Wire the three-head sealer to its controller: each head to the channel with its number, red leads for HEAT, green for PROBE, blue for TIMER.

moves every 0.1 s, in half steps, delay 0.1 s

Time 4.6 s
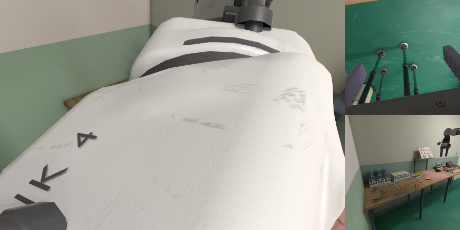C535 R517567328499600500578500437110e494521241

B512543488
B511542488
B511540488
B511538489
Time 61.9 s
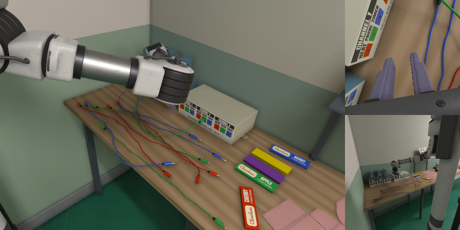C535 R512640460534594493479500402023e505567377

R560516424500538500500e501510446
R554518429500534500500e501508452
R547516439500530500500
R536512452500524500500
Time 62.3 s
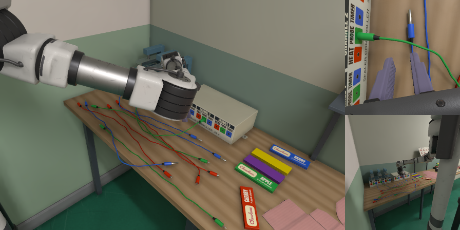C535 R525644444531594484453500412023e506569366

R524506469500516500500
R512504483499508498500
R505502494
hold
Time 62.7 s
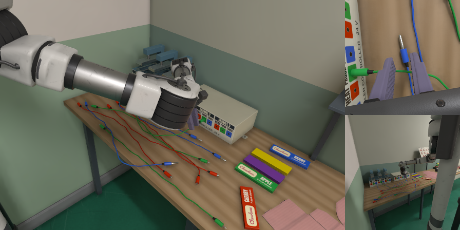C535 R531646437529594480442500419023e505571361

hold
R498506501
R498516501501498502500
R500528503501496502500
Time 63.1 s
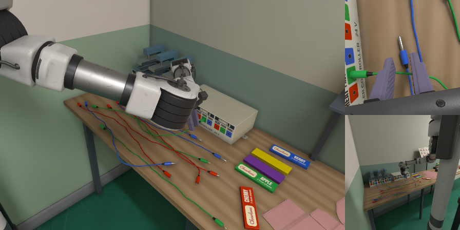C535 R531647437529594480442500419023e505571361

R501534502
R498532501500498500500e498506507
R498530501e498506507
R500524500
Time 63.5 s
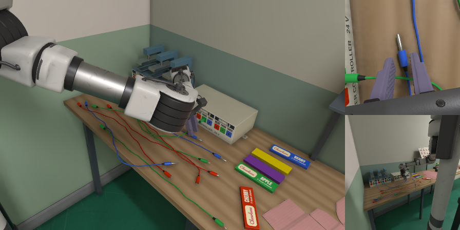C535 R531653437529594480443500418023e504574362

R497520500
R500510500
hold
hold
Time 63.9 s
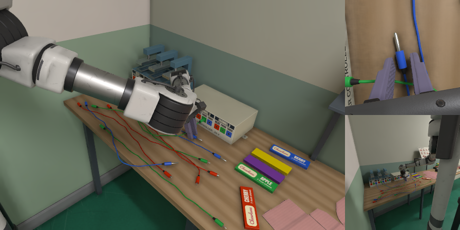C535 R531656437529594480443500418023e504575362

R500500500500500500477
hold
hold
hold
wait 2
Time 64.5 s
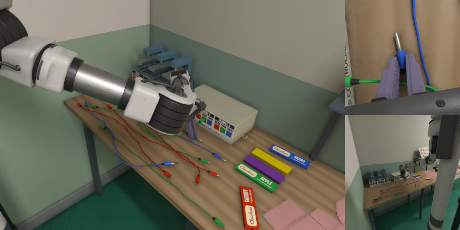C535 R530656437529594480443500418011e504575362

hold
hold
R501488502
R501474502500498500500
R500462503500492500500
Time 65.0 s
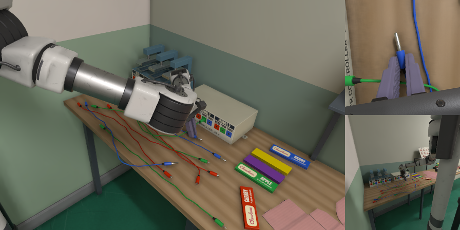C535 R531655437529594481443500418010e504575362

R496458505498486501500
R493466510498478501500
R494476515500468500500e508474494
R492482516500464500500e508474494
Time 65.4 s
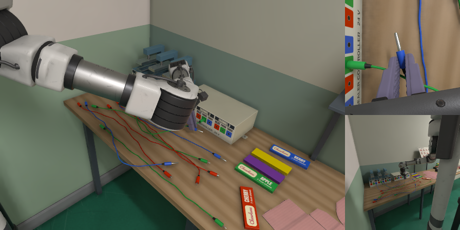C535 R530648438530594483452500412010e505571361

R492482516500462500500e506480491
R491484517500462500500e504482489
R491484517500462500500e504480489
R491486517500462500500e505478494
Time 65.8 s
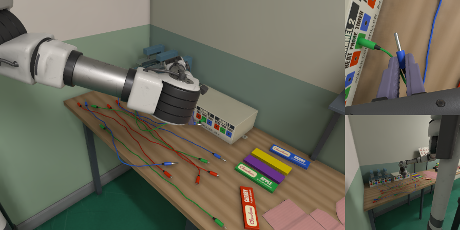C535 R528644442534594493482500402010e507566359

R489488519500462500500e504484492
R491490517500462500500e503486490
R491492517500462500500e503484490
R491494517500462500500
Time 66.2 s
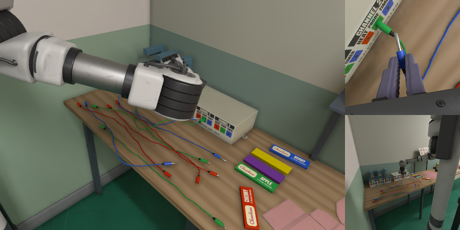C535 R526641446535594502507500400010e507563357

R488496517500462500500
R489500516500462500500
R491502517500462500500
R489502519500462500500e502488496
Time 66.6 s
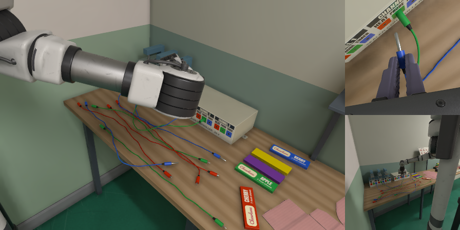C535 R524640449533594512535499406010e508560356

R488504517500462500500e502488496
R488504517500462500500e502490499
R489506516502466499500e500494497
R495514516500472500500
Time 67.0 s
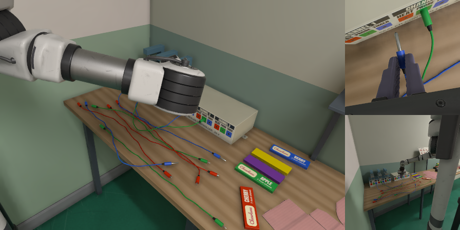C535 R521641454528594521562499422010e508558355

R501526517501480502500
R507530515501490502500
R509526511500496500500
R506514505
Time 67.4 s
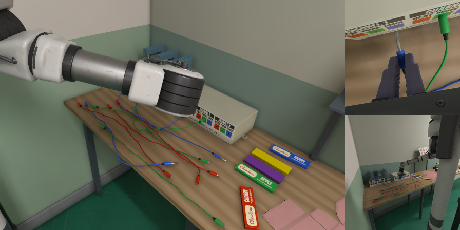C535 R522647457524594525572500430010e508560357

hold
hold
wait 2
R501498502
R502498503
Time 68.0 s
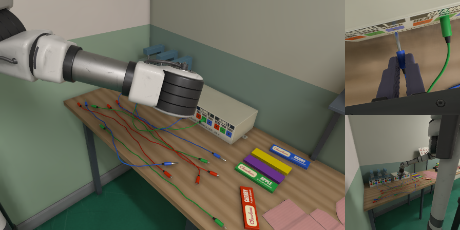C535 R522648457525594525572500430010e508561358

R506498505
R508500507
R507500510
R507500510
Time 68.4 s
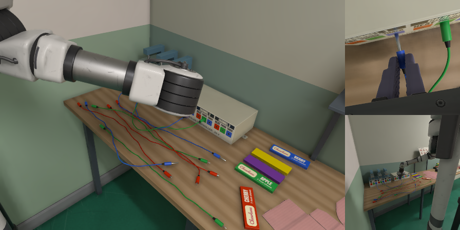C535 R523648458524594525572500430010e508561359

R509500508
R509500508
R509500508
R510500510502502499500
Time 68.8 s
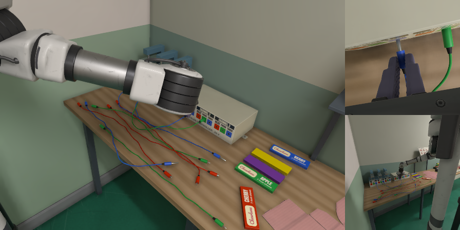C535 R525647460524594525572500430010e508561360

R511500511
R514500512502500496500e502494509
R515498513
R517500515505500496500
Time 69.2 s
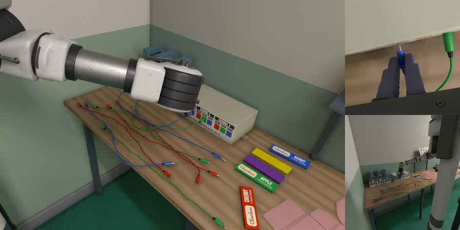C535 R526647461524594524571500430010e508561362

R518500517
R522500519506500495500
R524500522
R523500520505500494500
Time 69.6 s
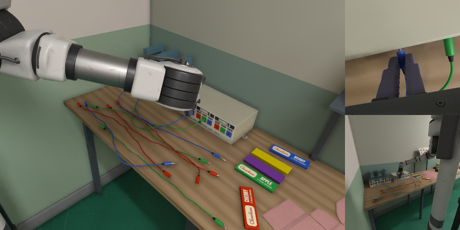C535 R527647462524594524571500430010e508561363

hold
R517500515
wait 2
R508500507505500496500
R500500497503500498500
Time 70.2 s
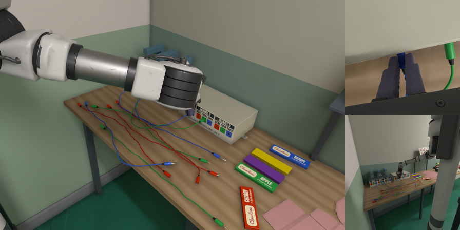C535 R527647463524594524571499430010e508561364

R498500497
hold
R499500498500500500500
hold
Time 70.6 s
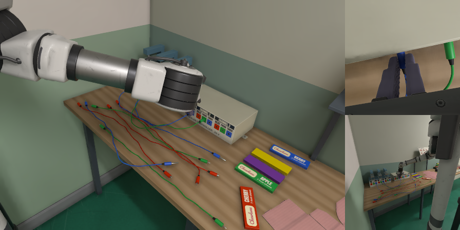C535 R527647463525593525571500430010e508562363

hold
R498500497500500500510
R498500497500500500507
hold
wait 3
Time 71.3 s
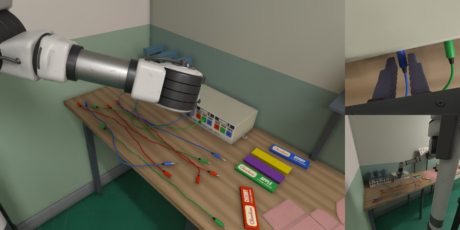C535 R527647462525594525571500430017e508562363

hold
R498488497
R495476494500502500506
R496466485500506500500e505472486
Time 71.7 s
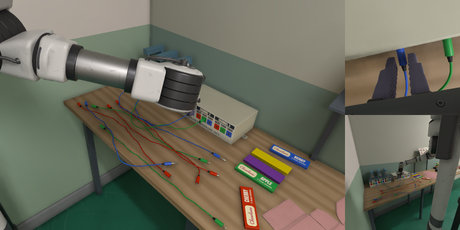C535 R527646462525593525571500430017e508561362

R497464477500512500500e504472482
R508476468500522500500
R519490463498530501500
R524498459498536501500
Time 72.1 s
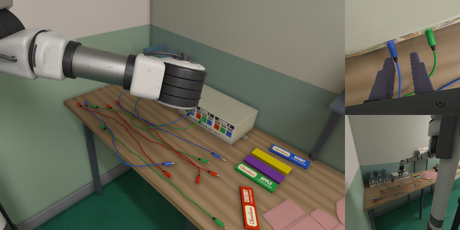C535 R528640456528593522562500422023e508557358

R524500456500538500500
R523500457500538500500e498502481
R523500457500538500500e498500481
R524500456500538500500e498502484
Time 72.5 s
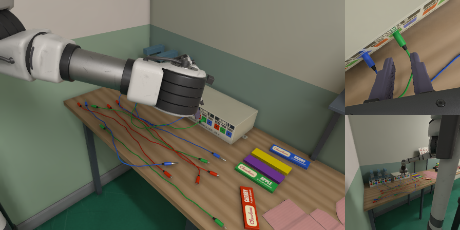C535 R532639448532594514541500409023e508558354

R524500456500538500500e498502484
R523500457500538500500
R523500457500538500500
R523502457500538500500
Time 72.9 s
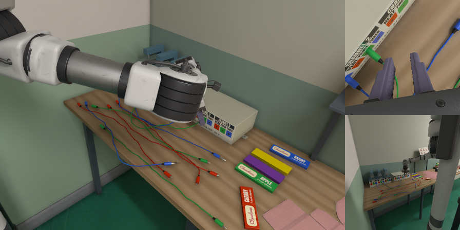C535 R538639438535594504510500401023e507558350

R524504456500538500500
R524506456500540500500e497506490
R523508457500538500500e497504490
R522510456500538500500e497508492
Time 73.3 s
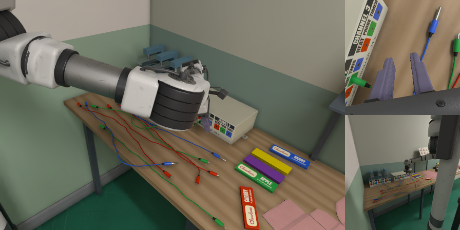C535 R543640428535594494481500402023e507560347

R520512457498538501500
R520514457500538500500
R520514457500538500500
R518514461500534500500
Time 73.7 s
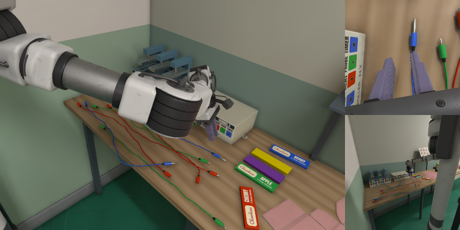C535 R547643419531594484454500411023e506563345

R516514468500530500500e498508497
R512512476500522500500
R508506484500512500500
hold
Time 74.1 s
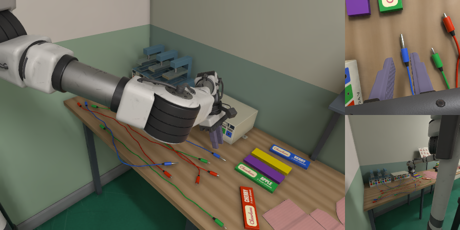C535 R550646413527594478438500422023e505565344

R502502499500502500500
hold
hold
R498512501
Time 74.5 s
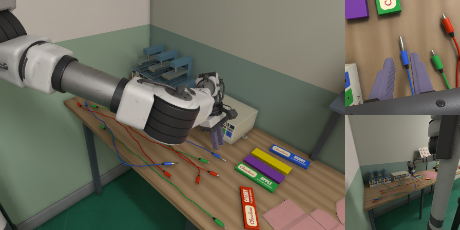C535 R551646412527594478437500423023e505566344

R497526502499500498500
R497536502
R498538501
R498536501
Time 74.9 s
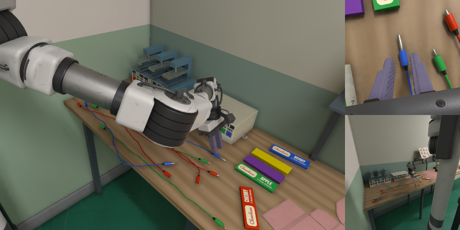C535 R550652413527593477436500423023e504568345

R498528501e499508508
R500514500
R500504500
hold
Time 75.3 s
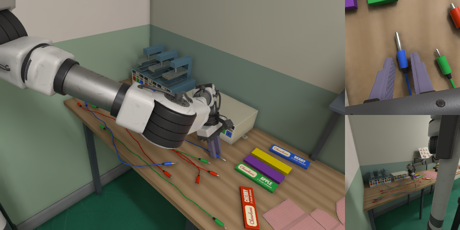C535 R550656413527593477437500423023e504571347

R500500500500498500477
hold
hold
hold
hold
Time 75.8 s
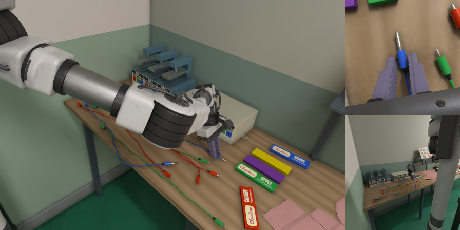C535 R550657413528593478437500422018e504571346

hold
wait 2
R500488500
R500474500
R498462504500496500500
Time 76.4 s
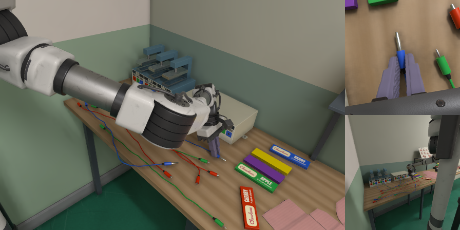C535 R550656413528593478437500422010e504570346

R498458507500488500500
R495468514498478501500
R492478519498470501500e504478492
R490484523500466500500e505476494
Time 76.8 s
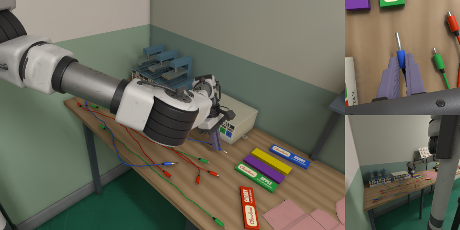C535 R550648414529593479442500418010e505567344

R489484521500464500500
R491482522500464500500
R490484523500464500500
R490486523500462500500
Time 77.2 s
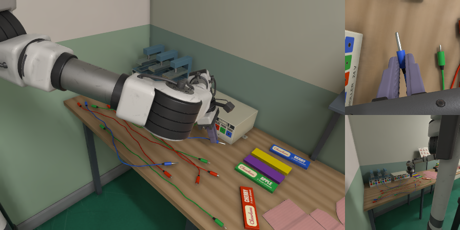C535 R547644419534593488468499405010e505562343

R490486523500462500500e501482492
R488488524501464502500e501482492
R487492523501464502500e502484496
R489494521500464500500
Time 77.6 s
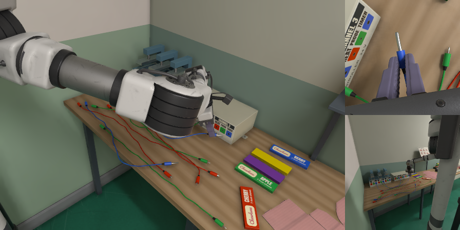C535 R545641424535594498495500400010e506559341

R490494523500462500500
R488498524500462500500
R487500523500464500500
R487500523500464500500e500492497
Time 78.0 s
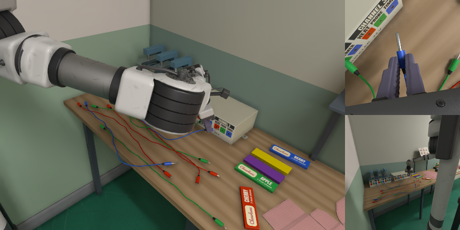C535 R543640428534594507520500402010e506557340

R487502523500464500500e502488503
R487502523500464500500
R487504523500462500500
R487504523500464500500
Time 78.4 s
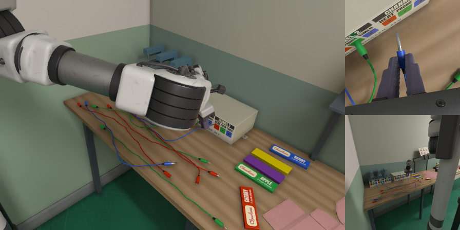C535 R539641434531594516548499412010e506555340

R489506521500466500500
R495516519500474500500
R502526519500482500500e503508518
R505530516
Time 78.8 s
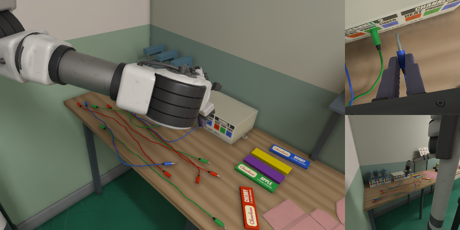C535 R537643438526594523568499427010e506556341

R507526510500498500500
R505514506
hold
hold
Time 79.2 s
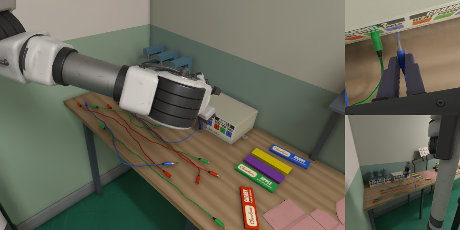C535 R539648441525594525571499430010e507558345

R499500498
hold
R501500502500498500500
R502498503500496500500
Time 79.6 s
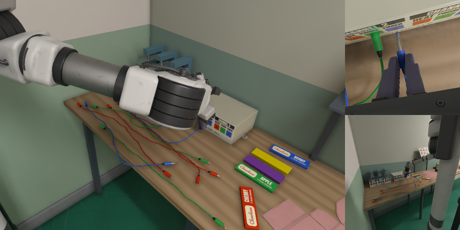C535 R539648441525594525571499430010e507558345

R504498505
R508498507
R509500508
R509500508
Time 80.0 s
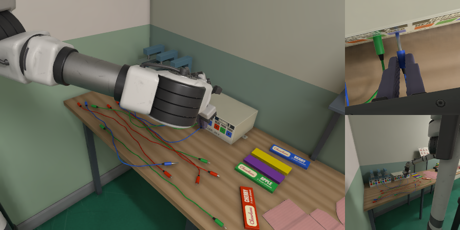C535 R540647442525594525572500431010e507558345

R508500507
R508500507
R509500508
R510500510502500499500
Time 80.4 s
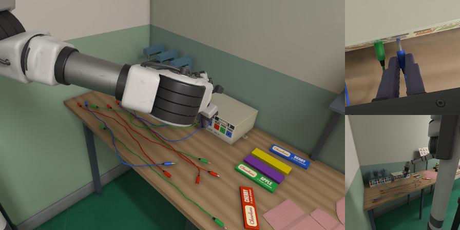C535 R541647443524594525572500431010e507558347

R511500511
R511500511503500498500
R511500511
R514500512
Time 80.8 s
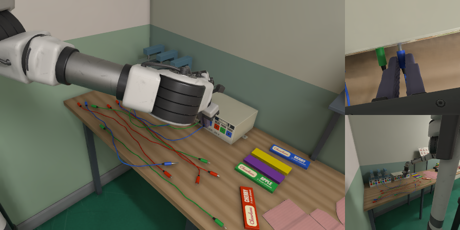C535 R542647445525594525572500431010e507559349

R517500515e503494513
R518500517504500495500e501500512
R518500517e501502512
R518500517505500496500
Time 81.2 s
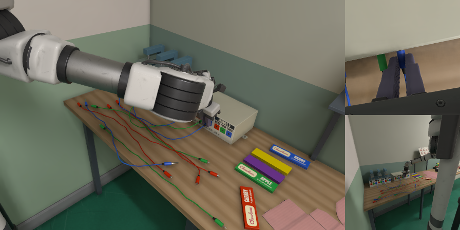C535 R544647446525594525572500431010e507559350

hold
hold
R506500505503500498500
R499500498502500499500
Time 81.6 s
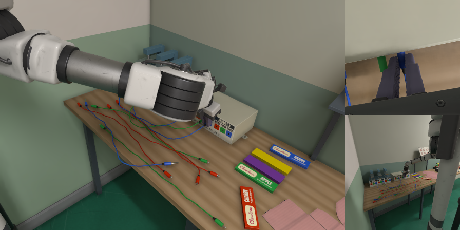C535 R544647446524594525572500431010e508559351

R498500497
R498500497
hold
hold
R500500500
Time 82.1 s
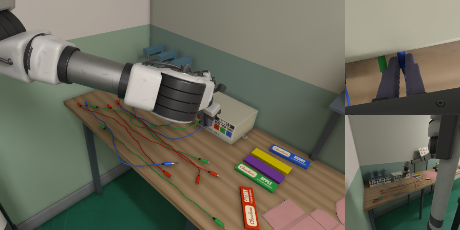C535 R544647446525593526572500431010e507559350

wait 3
R499500498500500500510
R499500498500500500507
hold
hold
